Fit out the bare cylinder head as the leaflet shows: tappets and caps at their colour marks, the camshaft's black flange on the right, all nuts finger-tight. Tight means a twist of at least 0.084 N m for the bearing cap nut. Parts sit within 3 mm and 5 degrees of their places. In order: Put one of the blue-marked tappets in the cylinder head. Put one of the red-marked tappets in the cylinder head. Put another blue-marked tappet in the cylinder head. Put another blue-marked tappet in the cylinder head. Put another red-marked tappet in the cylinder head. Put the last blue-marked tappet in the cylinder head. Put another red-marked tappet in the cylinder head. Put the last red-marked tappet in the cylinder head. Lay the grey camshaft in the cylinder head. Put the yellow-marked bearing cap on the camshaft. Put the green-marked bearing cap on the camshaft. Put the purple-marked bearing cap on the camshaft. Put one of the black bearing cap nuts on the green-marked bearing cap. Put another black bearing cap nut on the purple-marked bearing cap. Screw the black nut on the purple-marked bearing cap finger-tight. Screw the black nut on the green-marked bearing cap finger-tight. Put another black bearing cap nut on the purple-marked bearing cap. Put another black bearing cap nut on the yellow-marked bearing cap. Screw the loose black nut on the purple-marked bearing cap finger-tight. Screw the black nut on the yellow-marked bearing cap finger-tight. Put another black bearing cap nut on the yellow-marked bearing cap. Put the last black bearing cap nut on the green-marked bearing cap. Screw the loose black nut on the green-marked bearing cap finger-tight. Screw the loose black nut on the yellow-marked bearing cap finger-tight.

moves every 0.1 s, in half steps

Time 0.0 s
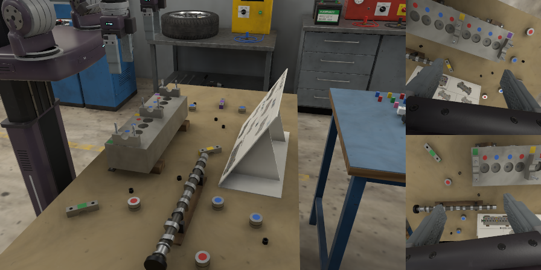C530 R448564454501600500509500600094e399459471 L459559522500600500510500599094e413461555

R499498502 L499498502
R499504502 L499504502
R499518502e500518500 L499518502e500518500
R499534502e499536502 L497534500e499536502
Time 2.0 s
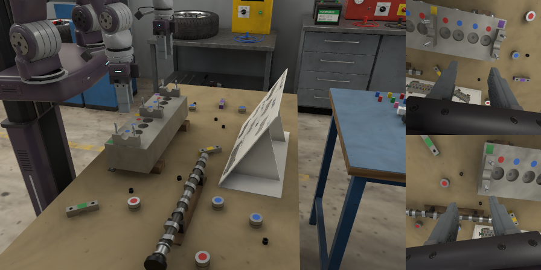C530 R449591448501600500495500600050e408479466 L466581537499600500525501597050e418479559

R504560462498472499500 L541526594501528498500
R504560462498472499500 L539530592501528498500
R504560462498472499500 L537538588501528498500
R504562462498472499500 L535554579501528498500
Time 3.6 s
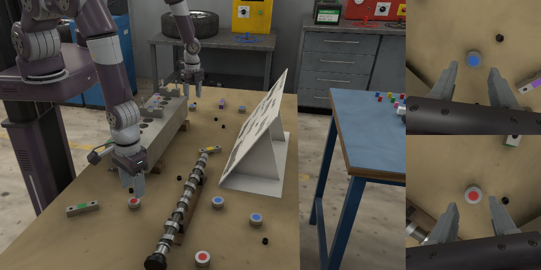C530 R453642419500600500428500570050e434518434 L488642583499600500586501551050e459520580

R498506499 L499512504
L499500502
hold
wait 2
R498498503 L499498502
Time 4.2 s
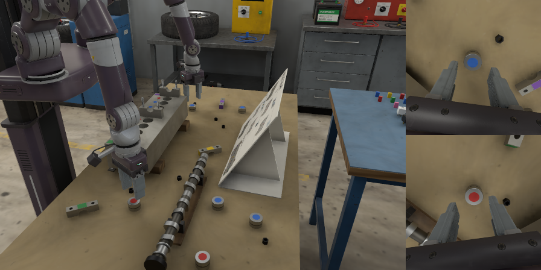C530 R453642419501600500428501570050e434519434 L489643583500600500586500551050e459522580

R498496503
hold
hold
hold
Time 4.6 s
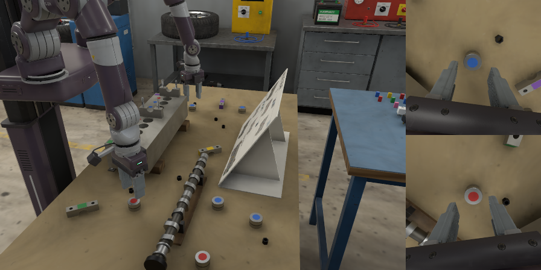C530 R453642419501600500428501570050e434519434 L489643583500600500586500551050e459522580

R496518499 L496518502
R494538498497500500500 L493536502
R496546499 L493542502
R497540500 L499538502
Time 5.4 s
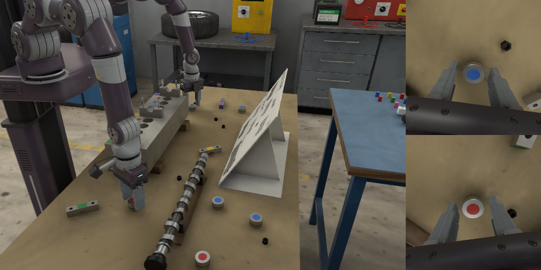C530 R452652419500600499428501570050e437527432 L488652583500600500586500551050e462529581

R499498502500500500460 L499498502498500499460
R500498500500500500460 L500498500498500499460
R500498500500500500465 L499498502500500500466
hold
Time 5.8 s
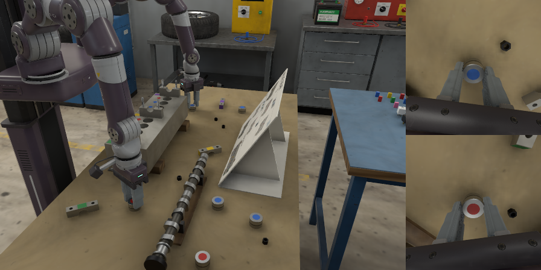C530 R452652419500600499428501570034e437527432 L488652583500600500586500551034e462529581

R499492502501498498500 L501496498500502500500
R501462506501494498500 L521486493500506500500
R504428511500492500500 L543476488500510500500
R514410527500488500500 L560472479500516500500
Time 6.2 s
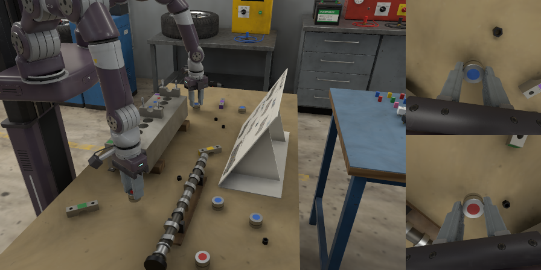C530 R454642421501600499425502566034e435520434 L494649581500600500589500546034e462529579

R525410545500486500500 L570472469498520499500
R536420561502486501500 L563466456498520499500
R541434574502486501500 L546458445498520499500
R546444580502484501500 L518450435501520498500
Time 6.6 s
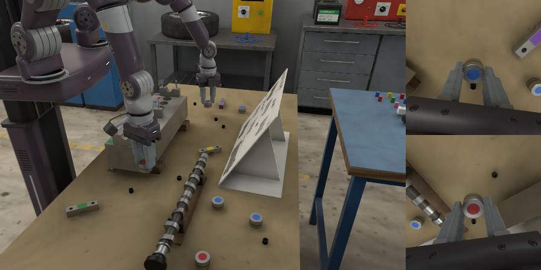C530 R461627432501600498419502559033e435506447 L505642572500600500594500534034e464528573

R547452586502484501500 L489446433501520498500
R540456591503484500500 L469446432500520500500
R531456596501484498500 L463446435499520502500
R517456598501486498500 L461446436499520502500
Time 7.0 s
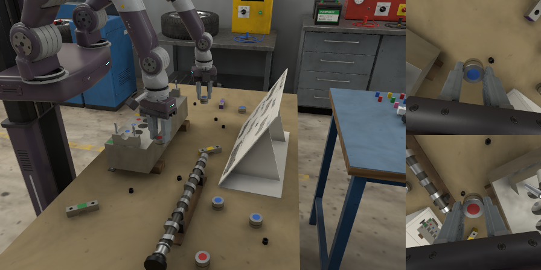C530 R470618451501600498413501549033e436500462 L501631558501600501598499519034e459518563

R504454601503486500500 L460448435499520502500
R487454600503484500500 L460448435499522502500
R474456597502484501500 L460448435499522502500
R459458593502486501500 L453450440499520502500
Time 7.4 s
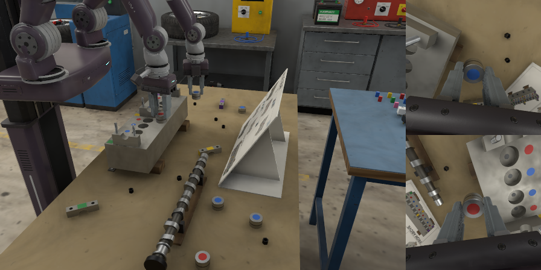C530 R468608474501600499408502538033e430492475 L492619542501600500600499502034e451507555

R449460590502486501500 L444456445499520502500
R443462588502484501500 L430466460499520502500
R442468586503484502500 L417476475500520500500
R449494577503486502500 L409488492499520502500
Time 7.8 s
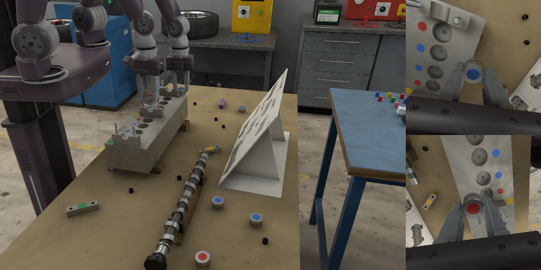C530 R457601493501600499404501528033e420485484 L477612535501600500599499487034e441498551

R459526562502490501500 L409500502499520502500
R477560535 L421512509500518503500
R490580513503498500500 L437522512500514503500
R499572502 L464532507
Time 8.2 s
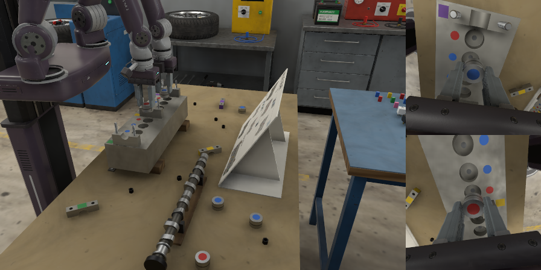C530 R453614499500600500403500524034e425491491 L462616537500600500597500475034e435495550

R498550499 L486534502500502500500
R497526500 L496520502
hold
L496498502
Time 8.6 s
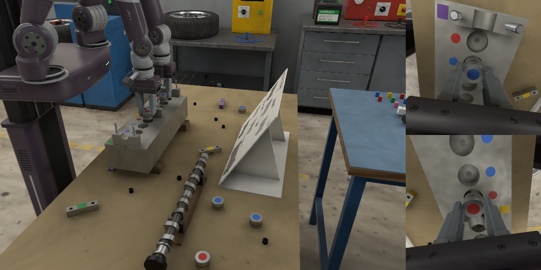C530 R453619499501600500403501524034e430496492 L462620537500600500597500475034e437498549

hold
hold
hold
R498498499
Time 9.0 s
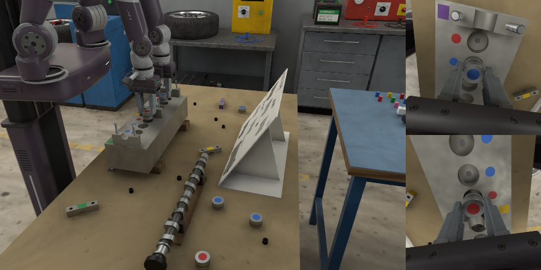C530 R453619499501600500403501524034e430496492 L462620537500600500597500475034e437498549

R498498499
hold
hold
R498504499 L498502499
R498510499 L497508498
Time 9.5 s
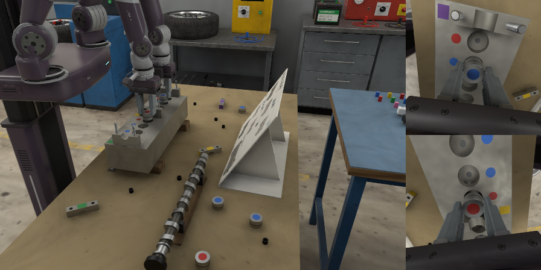C530 R453620499501600500403501524034e430496492 L461620537500600500597500475034e437498549

R498516499 L498514499
R498520499 L497518500
R497522500 L497522500
R497520500 L497520500
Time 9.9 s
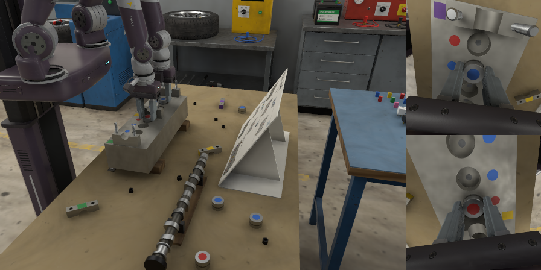C530 R453625499501600500403501524034e433500493 L461625537500600500597500475034e439501548

R498512499 L498512499
hold
hold
R497500500500500500517 L497500500500500500517
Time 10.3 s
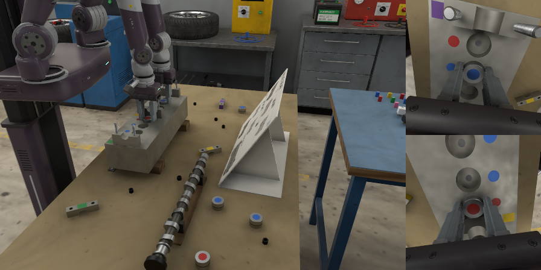C530 R453626499501600500403501524036e434501493 L461626537500600500597500475033e440502547

hold
hold
hold
hold
hold
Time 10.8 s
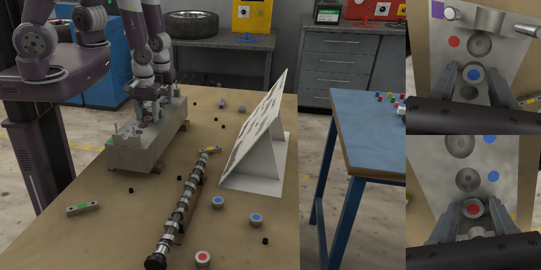C530 R453626499501600500403501524051e434501493 L461626537500600500597500475050e440503547

R498496499 L500492500
R498476499 L500460500
R499450502 L500426503
R497432500 L504404511500498500500
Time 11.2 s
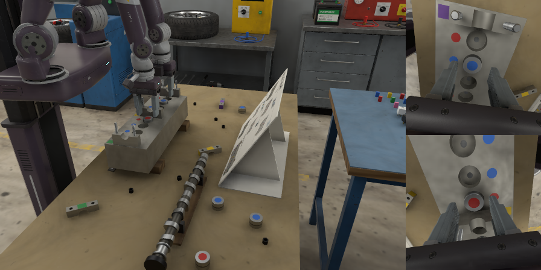C530 R453619499501600500403501524051e431497492 L462616537500600500597500475050e436497549

R497424500 L513400523500496500500
R505426497 L532414540502496501500
R516436490 L550438560502496501500
R537470473499498502500 L561470574502494501500
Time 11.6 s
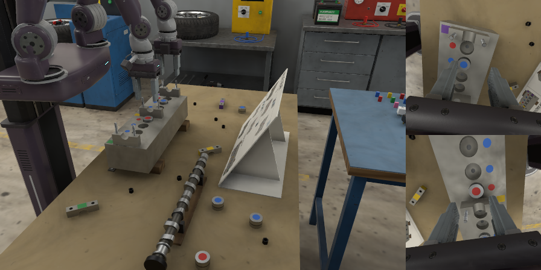C530 R455604497501600500403501524051e421487488 L470600547500600499598500478050e429487558

R552502460499496502500 L566496581
R560520453500494500500 L569516583503496500500
R560526453500494500500 L567526583501496498500
R557528454498494499500 L563532581501496498500
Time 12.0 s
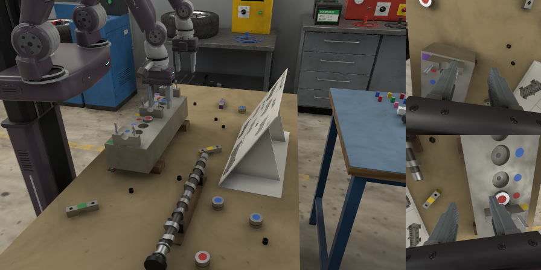C530 R468609487500600501402500520051e429492483 L485604564499600499598500481050e438492567

R557528454498496499500 L562538580501496498500
R557530454498496499500 L562544580501496498500
R557530454498496499500 L560548578501496498500
R557530454500494497500 L556554578502496497500
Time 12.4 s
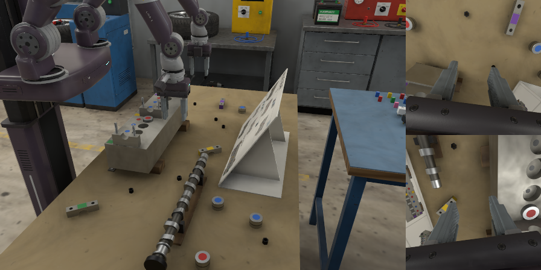C530 R480615477500600500401500517051e439500478 L498613580499600499599501484050e450503576

R559530452500494497500 L550556578502496497500
R559530452 L545558579501496498500
R557528454498496499500 L539562579501496498500
R559530455498494499500 L535564581502496497500
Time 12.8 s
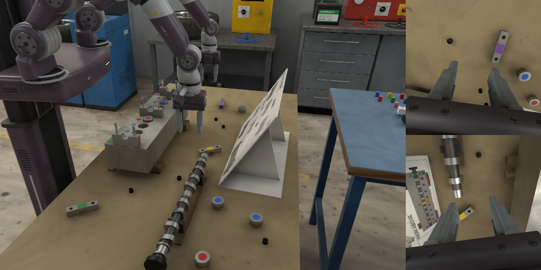C530 R493621467500600500401500513051e447509472 L508626597499600499599501487050e459518586

R557530454 L531564583502496497500
R552526457500496497500 L526562580501496498500
R545524462500496497500 L520560575501496498500
R536518470500496497500 L514546560502496497500
